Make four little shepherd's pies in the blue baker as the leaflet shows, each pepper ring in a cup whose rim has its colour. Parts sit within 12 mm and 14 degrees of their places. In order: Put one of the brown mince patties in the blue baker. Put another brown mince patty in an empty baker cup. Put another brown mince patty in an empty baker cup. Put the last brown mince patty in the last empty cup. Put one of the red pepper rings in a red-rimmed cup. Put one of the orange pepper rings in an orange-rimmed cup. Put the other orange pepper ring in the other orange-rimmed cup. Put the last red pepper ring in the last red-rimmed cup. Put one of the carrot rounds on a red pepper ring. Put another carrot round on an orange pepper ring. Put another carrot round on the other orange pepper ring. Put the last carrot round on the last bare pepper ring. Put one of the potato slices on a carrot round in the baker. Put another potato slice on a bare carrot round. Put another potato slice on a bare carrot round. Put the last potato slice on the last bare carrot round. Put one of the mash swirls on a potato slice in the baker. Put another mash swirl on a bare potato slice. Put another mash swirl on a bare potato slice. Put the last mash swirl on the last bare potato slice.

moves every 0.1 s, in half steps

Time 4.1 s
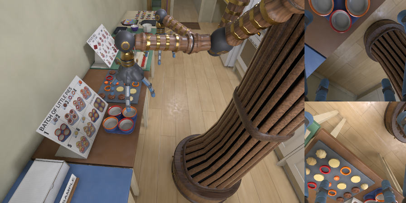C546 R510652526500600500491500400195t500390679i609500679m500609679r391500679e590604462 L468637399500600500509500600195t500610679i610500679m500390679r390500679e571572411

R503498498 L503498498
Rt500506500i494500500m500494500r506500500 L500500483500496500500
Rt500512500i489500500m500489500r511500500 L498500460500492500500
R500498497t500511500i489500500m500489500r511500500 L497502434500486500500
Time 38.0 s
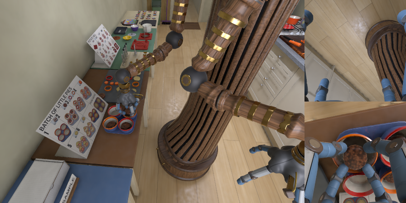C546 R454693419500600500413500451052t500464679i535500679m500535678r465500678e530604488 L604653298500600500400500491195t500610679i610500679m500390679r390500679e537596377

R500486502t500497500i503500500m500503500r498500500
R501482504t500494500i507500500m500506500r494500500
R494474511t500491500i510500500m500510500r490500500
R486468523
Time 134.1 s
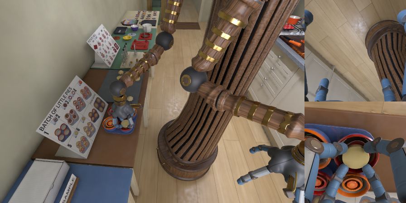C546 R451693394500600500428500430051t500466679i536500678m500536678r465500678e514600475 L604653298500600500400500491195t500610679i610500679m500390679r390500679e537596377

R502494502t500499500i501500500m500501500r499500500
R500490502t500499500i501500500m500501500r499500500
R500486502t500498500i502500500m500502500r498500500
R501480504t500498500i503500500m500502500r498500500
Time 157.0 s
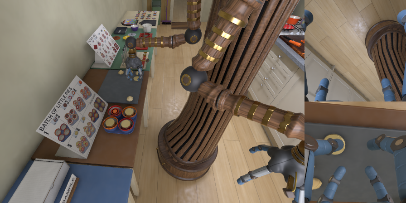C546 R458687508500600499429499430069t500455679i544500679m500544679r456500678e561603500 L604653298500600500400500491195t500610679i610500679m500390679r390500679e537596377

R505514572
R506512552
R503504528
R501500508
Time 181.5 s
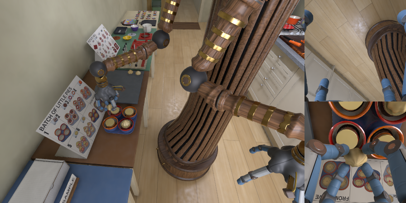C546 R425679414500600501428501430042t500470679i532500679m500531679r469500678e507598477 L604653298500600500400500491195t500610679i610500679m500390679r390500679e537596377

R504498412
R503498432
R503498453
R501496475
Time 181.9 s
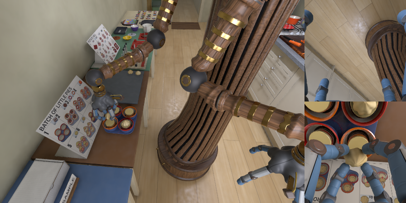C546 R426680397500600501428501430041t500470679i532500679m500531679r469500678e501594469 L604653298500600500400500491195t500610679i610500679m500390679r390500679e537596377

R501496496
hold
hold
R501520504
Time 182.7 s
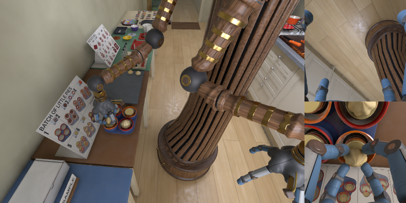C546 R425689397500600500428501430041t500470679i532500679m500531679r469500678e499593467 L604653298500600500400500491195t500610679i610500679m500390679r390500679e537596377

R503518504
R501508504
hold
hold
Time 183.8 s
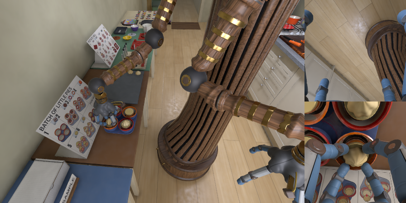C546 R425691397500600500428500430044t500469679i533500679m500532679r468500678e498593467 L604653298500600500400500491195t500610679i610500679m500390679r390500679e537596377

R503486504t500498500i502500500m500503500r497500500
R502480502t500497500i503500500m500503500r497500500
R501466504t500491500i508500500m500508500r491500500
R502456510i507500500r493500501
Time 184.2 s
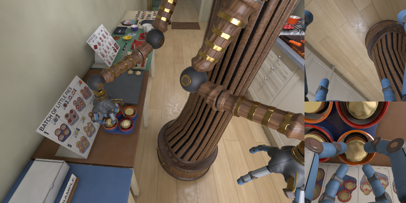C546 R425685397500600500428500430056t500462679i538500679m500537679r462500678e500594468 L604653298500600500400500491195t500610679i610500679m500390679r390500679e537596377

R509458537
R517466566500502500500
R523482589r499500500
R527494599
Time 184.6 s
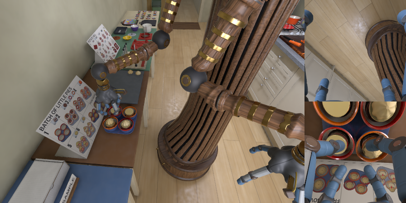C546 R429679412500600500428500431063t500459679i541500679m500541679r459500679e509599477 L604653298500600500400500491195t500610679i610500679m500390679r390500679e537596377

R528502605502502500500
R526502605
R526500603
R523500601502502500500
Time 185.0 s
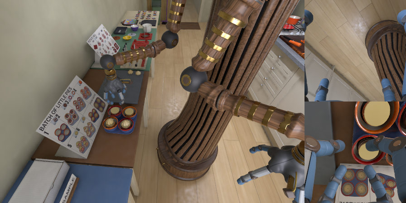C546 R435679434500600500427500431063t500459679i541500679m500541679r459500679e523603487 L604653298500600500400500491195t500610679i610500679m500390679r390500679e538596377

R526502603
R527502603502502500500
R527500603500502500500
R526500603500502500500
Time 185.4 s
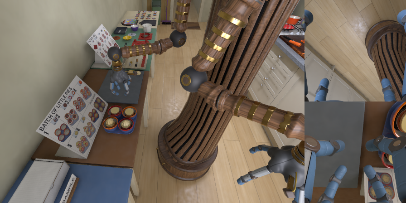C546 R440679457500600499426499433063t500459679i541500679m500541679r459500679e536605494 L604653298500600500400500491195t500610679i610500679m500390679r390500679e537596377

R525500601502502500500
R525500601502502500500
R525500601
R525500601502502500500
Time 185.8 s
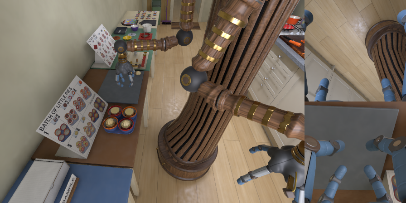C546 R446679479500600500426500433063t500459679i541500679m500541679r459500679e547605498 L604653298500600500400500491195t500610679i610500679m500390679r390500679e537596377

R525500601
R525500601502502500500
R527500601
R527500601500502500500
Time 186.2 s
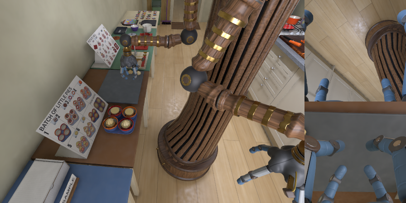C546 R451679501500600500425500434063t500459679i541500679m500541679r459500679e555604500 L604653298500600500400500491195t500610679i610500679m500390679r390500679e537596377

R527502601
R525502601502502500500
R525510599
R524522595502502500500
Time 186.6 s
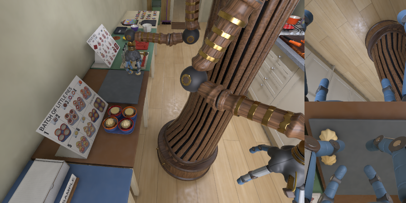C546 R457681523500600500424500435063t500459679i541500679m500541679r459500679e558603501 L604653298500600500400500491195t500610679i610500679m500390679r390500679e537596377

R523532587
R521536578502502500500
R515532560
R510524541500502502500
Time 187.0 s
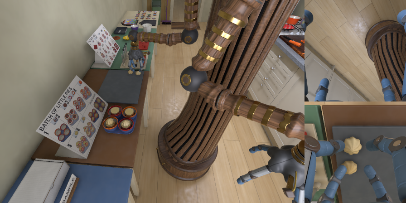C546 R460689539500600500423500436063t500459679i541500679m500541679r459500679e556604501 L603653298500600500400500491195t500610679i610500679m500390679r390500679e537596377

R506514521
hold
R502498500502500500500
hold
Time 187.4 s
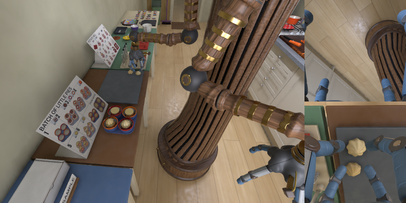C546 R461690540500600500423500436063t500459679i541500679m500541679r459500679e556604501 L604653298500600500400500491195t500610679i610500679m500390679r390500679e537596377

R500502500
R500520498
R499538496
R501544496
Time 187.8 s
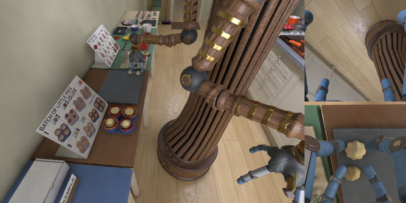C546 R461696540500600500423500436063t500459679i541500679m500541679r459500679e555604501 L603653298500600500400500491195t500610679i610500679m500390679r390500679e537596377

R502540498
R502528500
R502514502
R502506502
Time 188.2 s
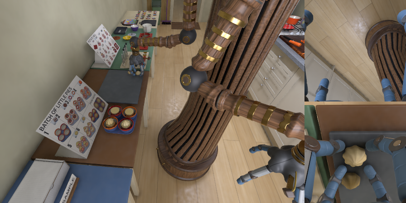C546 R461701539500600500423500436062t500459679i541500679m500541679r459500679e554604501 L604653298500600500400500491195t500610679i610500679m500390679r390500679e537596377

hold
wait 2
Rt500505500i495500500m500495500r505500500
hold
Rt500505500r505500500
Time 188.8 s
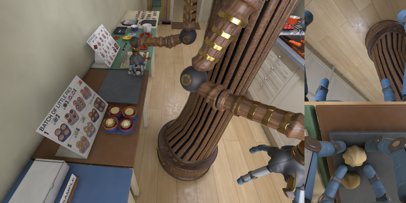C546 R461701539500600500423500436056t500462679i538500679m500538679r462500679e554604501 L604653298500600500400500491195t500610679i610500679m500390679r390500679e537596377

Rt500505500i495500500m500495500r505500500
Rt500505500r505500500
Rt500505500i496500500m500496500r505500500
Rt500505500i496500500m500496500r505500500
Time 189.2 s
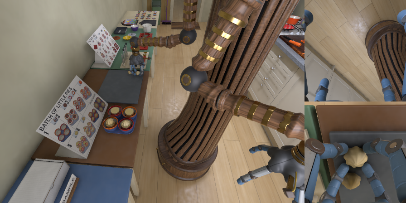C546 R461701539500600500423500436046t500468679i534500679m500534679r467500679e554604501 L604653298500600500400500491195t500610679i610500679m500390679r390500679e537596377

Rt500499500i495500500m500500501r505500500
Rt500502499i497500499m500497499r503500499
Rt500504498i494500497m500494497r506500497
R502498502t500505498i495500497r505500497
R502486502
R500466502
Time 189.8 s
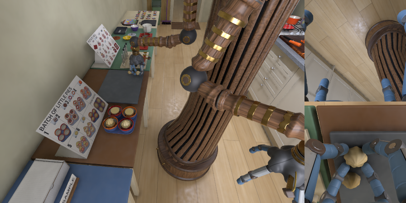C546 R461700540500600500423500436044t500468679i533500678m500532678r469500678e554604501 L603653298500600500400500491195t500610679i610500679m500390679r390500679e537596377

R502446500
R503428495
R502412487
R499422464
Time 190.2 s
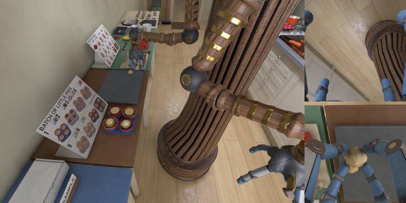C546 R461684538500600501423500436044t500469679i533500678m500532678r469500678e558603501 L604653298500600500400500491195t500610679i610500679m500390679r390500679e537596377

R497456429
R496484405
R495496397
R497500397
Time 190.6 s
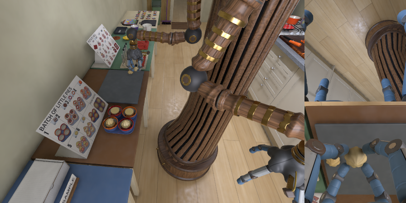C546 R459678519500600501423501436043t500469678i533500678m500532678r469500678e562603501 L604653298500600500400500491195t500610679i610500679m500390679r390500679e537596377

R497500397
R495500397
R495500399
R495500399
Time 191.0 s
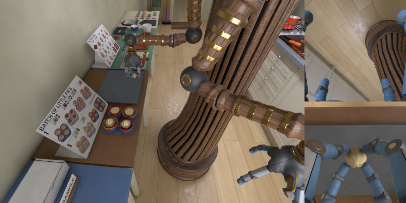C546 R458679496500600501423501436043t500469678i532500678m500532678r469500678e562603501 L604653298500600500400500491195t500610679i610500679m500390679r390500679e537596377

R495500397
R497500397
R497500399
R495500399
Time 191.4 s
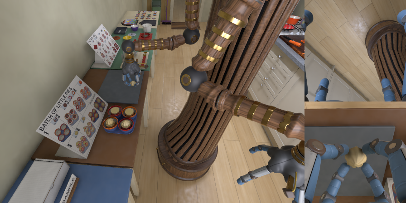C546 R457679473500600501423501436043t500469678i532500678m500532678r469500678e557603500 L604653298500600500400500491195t500610679i610500679m500390679r390500679e537596377

R495500399
R497500399
R497500399
R495498399
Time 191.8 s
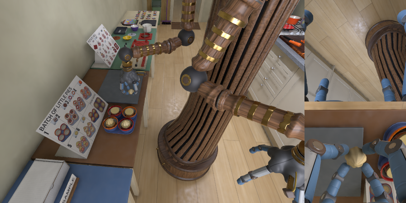C546 R456679453500600501423501436042t500469678i532500678m500531678r469500678e549605497 L604653298500600500400500491195t500610679i610500679m500390679r390500679e537596377

R495498399
R496500403
R495500409
R498498423
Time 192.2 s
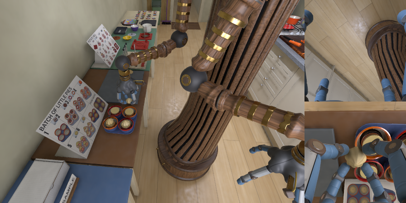C546 R454679428500600501423501436042t500469678i532500678m500531678r469500678e537605492 L604653298500600500400500491195t500610679i610500679m500390679r390500679e537596377

R499498441
R500498465
R500498488
hold
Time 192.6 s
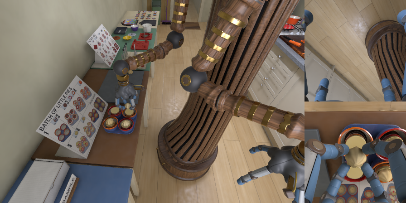C546 R454679419500600501423501436042t500469678i532500678m500531678r469500678e531604489 L604653298500600500400500491195t500610679i610500679m500390679r390500679e537596377

hold
R500498502
R500510502
R502528502
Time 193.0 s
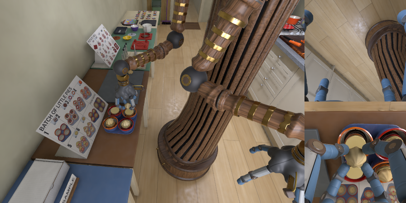C546 R454680419500600500423500436042t500469678i532500678m500531678r469500678e531604489 L604653298500600500400500491195t500610679i610500679m500390679r390500679e537596377

R502542502m500497500
R500544502
R500536502
R500524502
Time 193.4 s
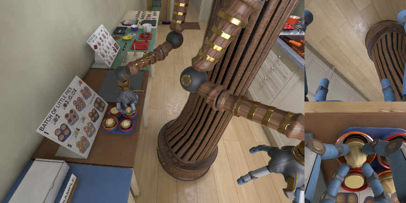C546 R454690419500600501423501436042t500470678i532500678m500532679r469500678e530604488 L604653298500600500400500491195t500610679i610500679m500390679r390500679e537596377

R502514502
hold
hold
Rm500496498
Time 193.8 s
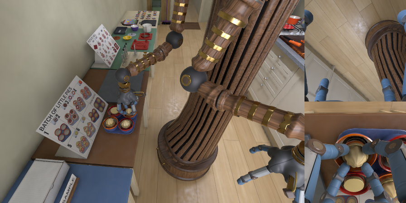C546 R454692419500600500423500436042t500470678i532500678m500532679r469500678e530604488 L604653298500600500400500491195t500610679i610500679m500390679r390500679e537596377

hold
Rt500501499i498500499m500498499r502500499
R500496502t500501500i500501500m500500501r500501500
R500494502t500499500i501500500m500501500r499500500
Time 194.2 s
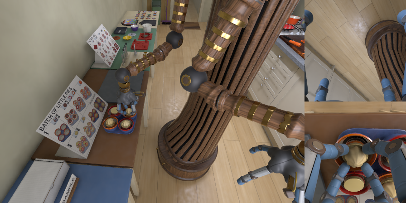C546 R454691419500600500423500436043t500469678i533500678m500532679r469500678e530604488 L604653298500600500400500491195t500610679i610500679m500390679r390500679e537596377

R501492504t500498500i502500500m500502500r498500500
R501488504t500497500i502500500m500502500r498500500
R500484502t500497500i503500500m500503500r497500500
R500474502t500492500i507500500m500508500r492500500
